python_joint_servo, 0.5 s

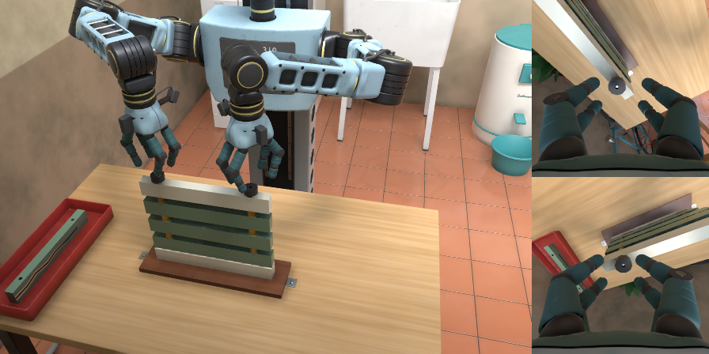R joints 122 23 -109 77 -61 91 160, 518 -106 289, 0 0 -100, 35 94 0, 41, tips 19 -29 131, 19 28 131, -19 28 132, -19 -28 131. L joints 103 24 -81 77 -82 106 -163, 518 101 287, 0 0 -100, -79 62 0, 54, tips 18 36 131, 19 -35 131, -19 -35 131, -19 35 131. Torso joints 631. Base. Camera 1229 346 839, -77 -23 -60, -26 96 -4
right.servo_j([2.125, 0.408, -1.905, 1.347, -1.057, 1.595, 2.787])
right.gripper.move(0.041)
right.move_thumb(0.019, -0.029, 0.131)
right.move_index(0.019, 0.028, 0.131)
right.move_middle(-0.019, 0.028, 0.132)
right.move_ring(-0.019, -0.028, 0.131)
left.servo_j([1.790, 0.422, -1.412, 1.347, -1.433, 1.856, -2.844])
left.gripper.move(0.054)
left.move_thumb(0.018, 0.036, 0.131)
left.move_index(0.019, -0.035, 0.131)
left.move_middle(-0.019, -0.035, 0.131)
left.move_ring(-0.019, 0.035, 0.131)
torso.move(0.631)
base.move(0.000, 0.000, 0.000)

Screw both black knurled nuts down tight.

right.servo_j([2.203, 0.624, -1.801, 1.600, -1.061, 1.707, 2.270])
right.gripper.move(0.055)
right.move_thumb(0.019, -0.036, 0.131)
right.move_index(0.019, 0.036, 0.131)
right.move_middle(-0.019, 0.036, 0.131)
right.move_ring(-0.019, -0.035, 0.131)
left.servo_j([2.016, 0.628, -1.561, 1.596, -1.197, 1.831, -2.179])
left.gripper.move(0.055)
left.move_thumb(0.019, 0.036, 0.131)
